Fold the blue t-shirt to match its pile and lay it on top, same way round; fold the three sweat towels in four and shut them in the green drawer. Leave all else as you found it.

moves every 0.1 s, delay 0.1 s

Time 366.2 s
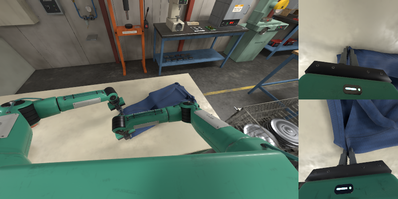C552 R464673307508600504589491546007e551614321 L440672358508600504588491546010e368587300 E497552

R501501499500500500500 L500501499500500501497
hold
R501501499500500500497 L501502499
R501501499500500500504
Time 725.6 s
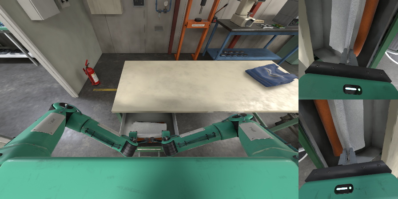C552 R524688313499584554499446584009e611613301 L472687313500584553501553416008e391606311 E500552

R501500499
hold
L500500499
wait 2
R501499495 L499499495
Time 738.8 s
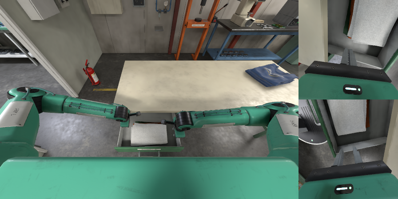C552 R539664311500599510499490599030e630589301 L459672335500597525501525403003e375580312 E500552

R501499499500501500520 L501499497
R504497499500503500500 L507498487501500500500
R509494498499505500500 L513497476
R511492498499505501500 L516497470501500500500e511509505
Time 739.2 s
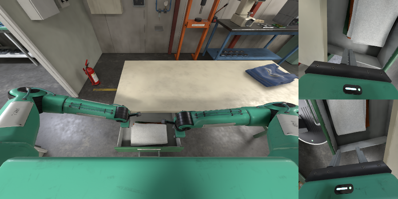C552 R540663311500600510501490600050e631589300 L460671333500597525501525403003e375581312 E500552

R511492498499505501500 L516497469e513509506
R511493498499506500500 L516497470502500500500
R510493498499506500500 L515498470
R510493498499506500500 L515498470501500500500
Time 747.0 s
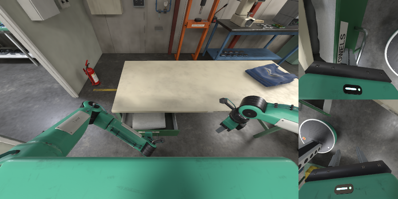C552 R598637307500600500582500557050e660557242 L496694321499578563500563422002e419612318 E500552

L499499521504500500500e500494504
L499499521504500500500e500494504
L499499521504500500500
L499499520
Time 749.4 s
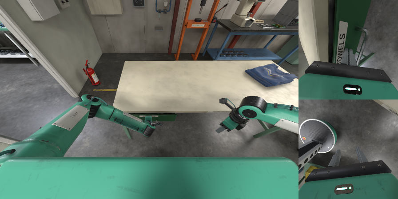C552 R598637307500600500582500557050e660557242 L496694355499569572501572431002e420604323 E500552

hold
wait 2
L499499505
L499499506
L499499508
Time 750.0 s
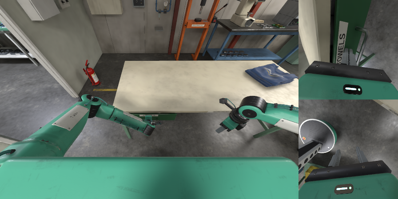C552 R598637307500600500582500557050e660557242 L496694356499569573501573431002e420604323 E500552

L499499508
L499499508
L499499508
L499499508
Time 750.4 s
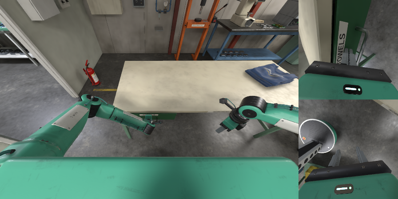C552 R598637307500600500582500557050e660557242 L496694358499569573501573431002e420604323 E500552

L499499507
L499499506
hold
hold
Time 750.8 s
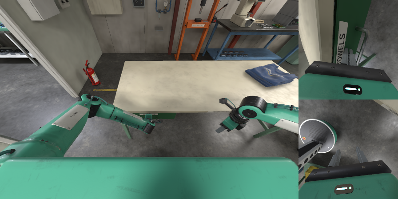C552 R598637307500600500582500557050e660557242 L496694359499569573501573431002e420604323 E500552

hold
L499499505
L499499506
L499499507
hold
L499499505
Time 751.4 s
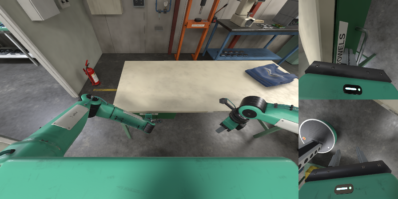C552 R598637307500600500582500557050e660557242 L496694360499569573501573431002e420604323 E500552

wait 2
L499499506
L499499507
L499499507
L499499506
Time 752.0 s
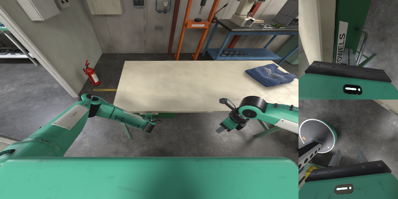C552 R598637307500600500582500557050e660557242 L496694361499569573501573431002e420603323 E500552

hold
hold
L499499508
L499499509
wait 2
L498495497e499497502
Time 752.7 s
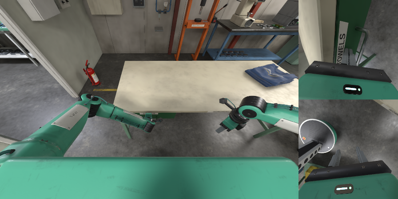C552 R598637307500600500582500557050e660557242 L496694361499569573501573431002e420603324 E500552

L497489485e496496502
L498483476e493496501
L497479474e492495501
L497478474e494494502
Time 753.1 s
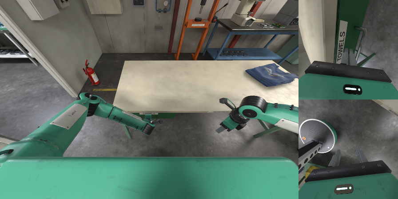C552 R598637306500600500582500558050e660557241 L495690355499568573501573432003e418602323 E500552

L497478475e495494502
L497478476e495494502
L497478477
L497478476
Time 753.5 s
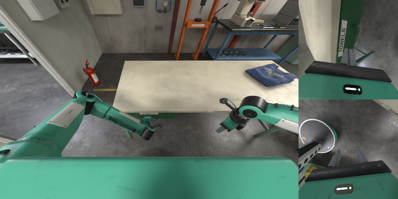C552 R598637307500600500582500557050e660557241 L494680344500568573501573432003e415599324 E500552

L497480478
L498488486
hold
L499499499
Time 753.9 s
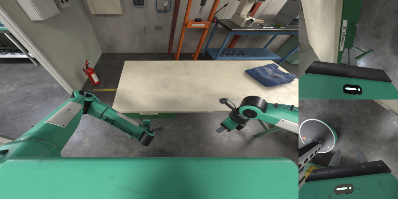C552 R598637307500600500582500557050e660557241 L493672336499568573500573432003e414598324 E500552

hold
R499499499501500500540 L497498498499500500540
R499499499501500500540 L483489492495500500540e483488501
R499499499500500500540 L468480485492500500540e466478500
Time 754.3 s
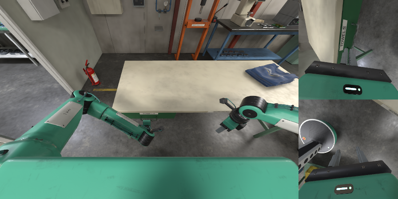C552 R598637307500600500582500557061e660557241 L493672335499569573500573431016e413598324 E500552

R498498499500500499528 L461477483490500499540e457474497
L461477482489500500540e456473494
R499499499500500500500 L461476482489500500540e456472490
L461476481489500500526e455471486
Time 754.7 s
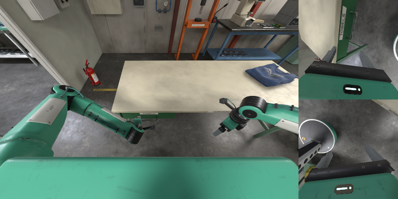C552 R598636307501600500582499557110e660557241 L478663328500578562501562422084e396587323 E500552

L461476481489500500500e454470482
L461476481489500500500e454468478
L460477482489500500500e455467473
L464478483490500500500
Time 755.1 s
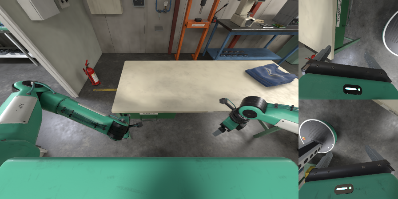C552 R598637307500600500582500557110e660557241 L461653320500588548501548412110e376574315 E500552

L478486489494500500500
R500499499 L493495496
hold
L500500500
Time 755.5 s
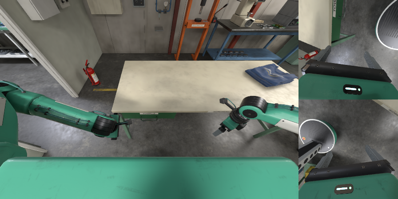C552 R599636307500600500582500557110e661557242 L451646315500592539501539408110e365566307 E500552

hold
hold
E492497
E469487
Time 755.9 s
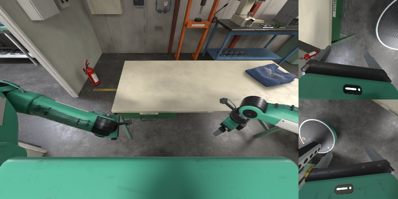C552 R599636307500600500582500557110e660557241 L451647315500592539501539408110e364566306 E500552

E436474
E404461
E384454
E381453
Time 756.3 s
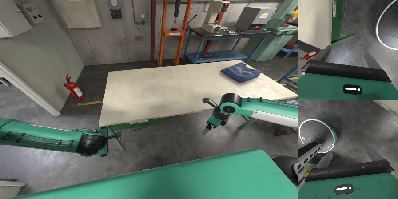C547 R580638326500600500567500574110e654558276 L434648302491592538521539410110e351567273 E487546

E396459
E426470
hold
hold
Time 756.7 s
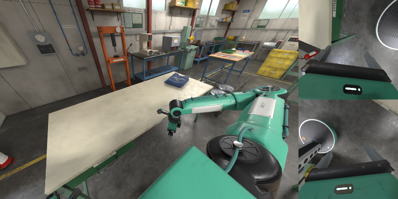C536 R529642350500600500527500596110e618562339 L409652263475592530559539430110e348571201 E460536

hold
hold
hold
hold
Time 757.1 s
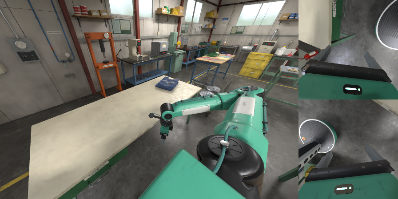C535 R521642352500600500521500598110e611563346 L407652258473592529563539433110e350572192 E457534

hold
hold
hold
hold
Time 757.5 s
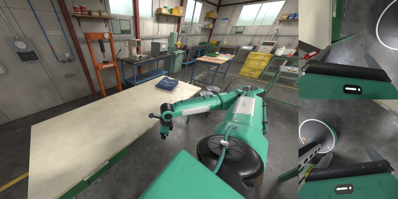C535 R521642352500600500521500598110e611563346 L407652258473592529563539433110e350572192 E457534

hold
hold
hold
hold
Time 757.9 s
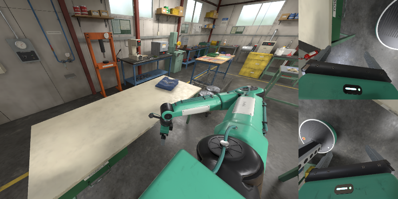C535 R521642352500600500521500598110e611563346 L407652258473592529563539433110e350572192 E457534

done
